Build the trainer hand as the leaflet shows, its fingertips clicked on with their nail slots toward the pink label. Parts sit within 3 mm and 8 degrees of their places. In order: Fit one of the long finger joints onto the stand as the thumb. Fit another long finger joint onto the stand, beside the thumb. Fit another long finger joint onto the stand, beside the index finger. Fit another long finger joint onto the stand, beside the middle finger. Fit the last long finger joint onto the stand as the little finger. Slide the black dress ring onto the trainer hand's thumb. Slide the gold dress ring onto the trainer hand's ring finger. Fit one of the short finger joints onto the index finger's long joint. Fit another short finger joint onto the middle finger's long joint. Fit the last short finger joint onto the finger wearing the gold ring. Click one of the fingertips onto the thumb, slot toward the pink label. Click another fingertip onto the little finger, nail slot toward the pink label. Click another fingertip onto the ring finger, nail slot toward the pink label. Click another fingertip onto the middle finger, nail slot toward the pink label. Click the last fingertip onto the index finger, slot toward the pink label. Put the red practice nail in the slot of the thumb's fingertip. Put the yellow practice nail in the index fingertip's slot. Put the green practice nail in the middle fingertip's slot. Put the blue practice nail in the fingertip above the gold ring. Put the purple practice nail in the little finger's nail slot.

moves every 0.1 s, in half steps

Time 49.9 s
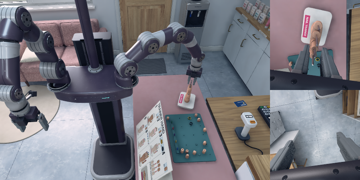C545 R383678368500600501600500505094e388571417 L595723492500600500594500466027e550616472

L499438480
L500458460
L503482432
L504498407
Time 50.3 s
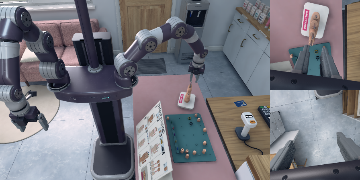C545 R383678368500600501600500505094e388571417 L596714483500600500594500466027e548608466

L503512392
L503522387
L504532389
L503540392500500500503
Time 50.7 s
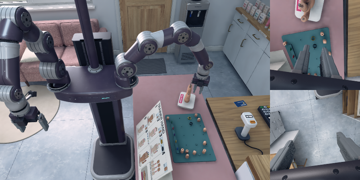C545 R383678368500600501600500505094e388571417 L597718459500600500594500467027e551609453

L503550392
L503554396
L504556398
L503556396
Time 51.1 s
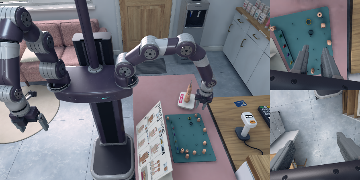C545 R383678368500600501600500505094e388571417 L598729438499600501594501467030e556618438

L503556396
L504558398
L505556400
L504556398
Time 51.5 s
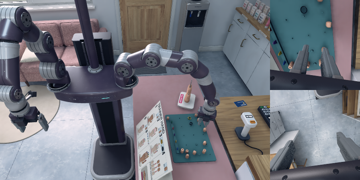C545 R383678368500600501600500505094e388571417 L599743413499600501594501467030e558631423

L504556398
L505556400
L505552413
L503546432
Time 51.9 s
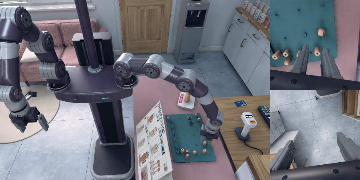C545 R383678368500600501600500505094e388571417 L600755391499600501594501467030e556648411

L501538457
L502532481
L500516496
L498504501
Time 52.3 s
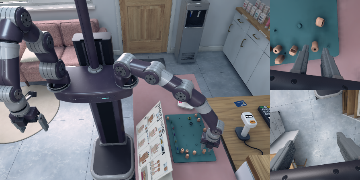C545 R383678368500600501600500505094e388571417 L600762385499600500594501466030e554659408

hold
hold
hold
hold
L500498504
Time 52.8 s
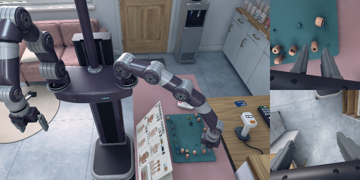C545 R383678368500600501600500505094e388571417 L601762385500600500594500466030e554658408

hold
hold
hold
L496510502
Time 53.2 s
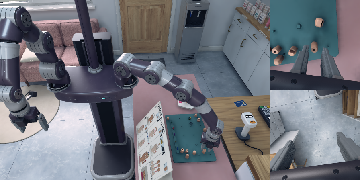C545 R383678368500600501600500505094e388571417 L601763385500600500594500466030e554659409

L496522500
L496526500
L498524501
L499514503
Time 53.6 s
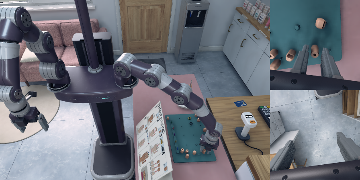C545 R383678368500600501600500505094e388571417 L600769385500600500594500466030e553665409

hold
hold
L496498502
hold
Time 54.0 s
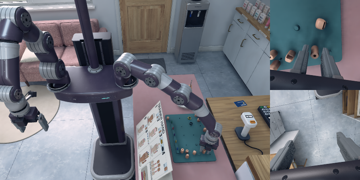C545 R383678368500600501600500505094e388571417 L600769385500600500594500466030e553666409

L498496501500500500470
hold
hold
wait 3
L497476504
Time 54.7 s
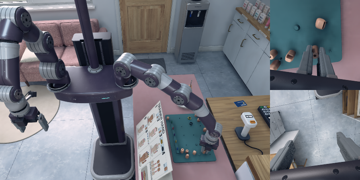C545 R383678368500600501600500505094e388571417 L600769385500600500594500466016e553666409

L497454508
L497440526
L496438551
L495436576
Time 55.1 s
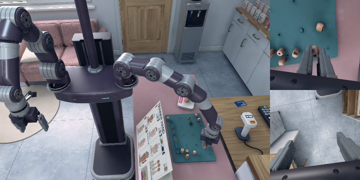C545 R383678368500600501600500505094e388571417 L600759389501600500594499466016e556650411

L494434594
L493434601
Re500502500 L494434603e509420560
L494434603
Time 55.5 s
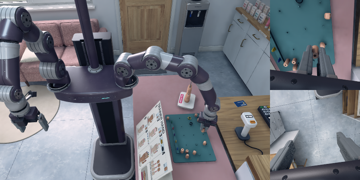C545 R383678368500600501600500505094e388571417 L600744411501600499594499467016e558631423

L494434603
L494434603
L494434603
L494434603
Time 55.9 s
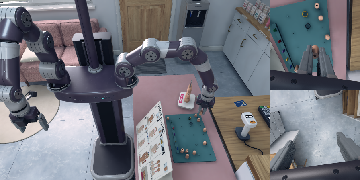C545 R383678368500600501600500505094e388571417 L599729434501600499594499467016e556617438

L493438601
L494442607
L494448612
L494458612
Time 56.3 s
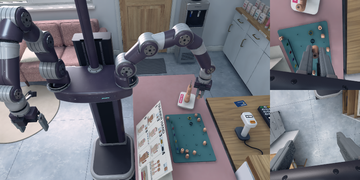C545 R383678368500600501600500505094e388571417 L598718454500600500594499467016e552608452

L495468614
L496478615500500500500
L494486616
L495494605
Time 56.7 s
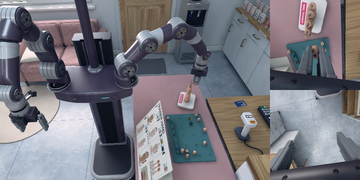C545 R383678368500600501600500505094e388571417 L597712482500600499594500467016e549608466

L496498589
L496500564
L496500542
L497500521
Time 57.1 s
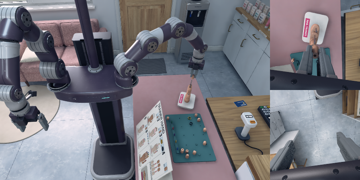C545 R383677369500600501600500505094e388571417 L597712497500600499594500466016e548611474

L498498505
hold
hold
hold
hold
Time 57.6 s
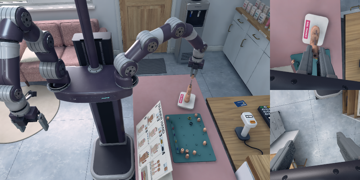C545 R383678368500600501600500505094e388571417 L597712498500600500594500467016e548612474

hold
L496498497
hold
L498498496
hold
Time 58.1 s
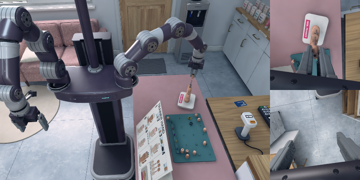C545 R383678368500600501600500505094e388571417 L597712497500600500594500467016e548612474

hold
L498508501
L499518503
L498518501
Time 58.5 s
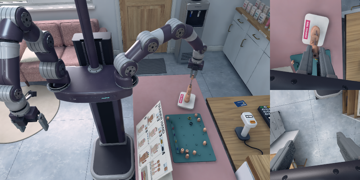C545 R383678368500600501600500505094e388571417 L597715498500600500594500467016e549613474

L498510496
L498508496
L497506499
L497504499
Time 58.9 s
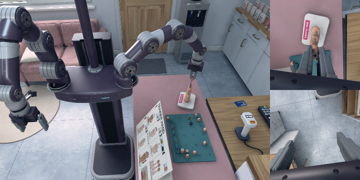C545 R383678368500600501600500505094e388571417 L597717497500600500594500467016e549615474

hold
hold
hold
L497516499
L497538499
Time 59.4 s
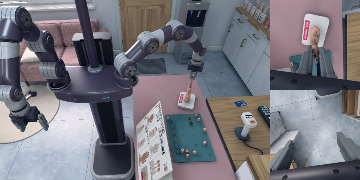C545 R383678368500600501600500505094e388571417 L597719497500600500594500467016e550616475

L500552500
L500554500
L497546499
L498534501
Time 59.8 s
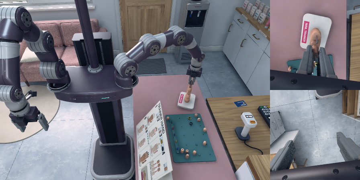C545 R383678368500600501600500505094e388571417 L597731497499600500594500466016e552625476

L497516499
L497502499502500499514
L497498499500500500512
hold
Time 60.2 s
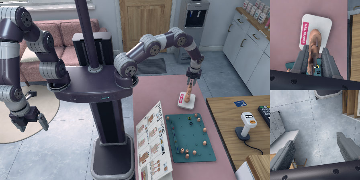C545 R383678368500600501600500505094e388571417 L597733497500600500594500466028e553626476

hold
hold
hold
L499478498
L499454498
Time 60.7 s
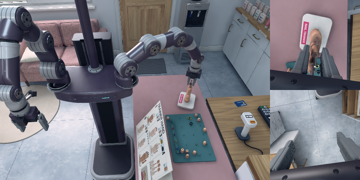C545 R383678368500600501600500505094e388571417 L597731497500600500594500467028e552625476

L497432499
L496422497
L496430487
L490450469500502500500
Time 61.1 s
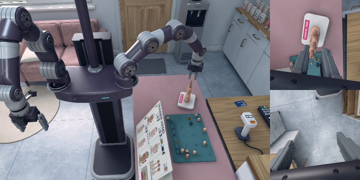C545 R383678368500600501600500505094e388571417 L597718497500600500594500467028e549614474

L484476443500510500500
L477494420501518502500
L473506404501524502500
L468514393498530501500
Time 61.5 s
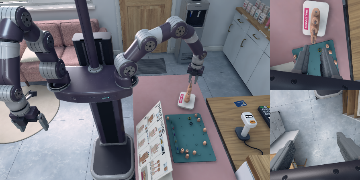C545 R383678368500600501600500505094e388571417 L593714480500600501589500455028e547606464

L467524391498536501500
L469532395498540501500
L470542397498544501500
L472546400498546501500
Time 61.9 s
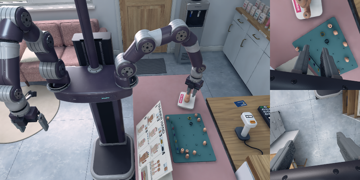C545 R383678368500600501600500505094e388571417 L586722457500600501572501431028e549606452

L471550399497548499500
L469550399497550499503
L470550401500550500500
L470552401499550498500
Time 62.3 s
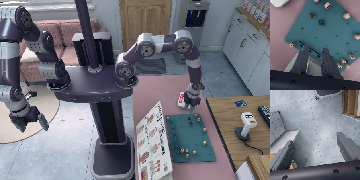C545 R383678368500600501600500505094e388571417 L580733434500600501542501409031e551612437

L472552400497548499500
L473550402498546501500
L473550402497542499500
L472552400497542499500
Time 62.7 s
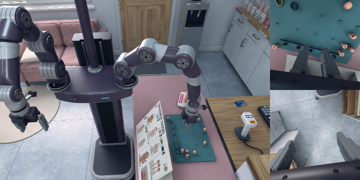C545 R383678368500600501600500505094e388571417 L575743415499600501512501401031e551622420

L473550404497538499500
L473550407497532499500
L476546418497526499500
L481540434497518499500
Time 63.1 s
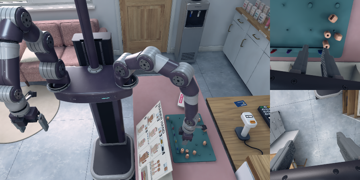C545 R383678368500600501600500505094e388571417 L569756392500600501483501401031e548633405

L489536459497510499500
L493530481
L497516495
hold
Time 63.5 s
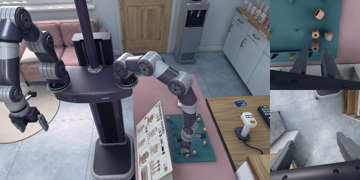C545 R383678368500600501600500505094e388571417 L567763386500600500479500402031e546640400

hold
hold
hold
hold
L498498505
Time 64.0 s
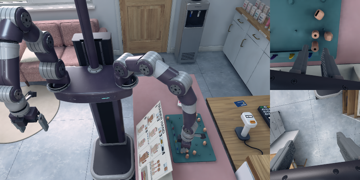C545 R383678368500600501600500505094e388571417 L567763386500600500479500402031e546640401

hold
hold
hold
L499510498
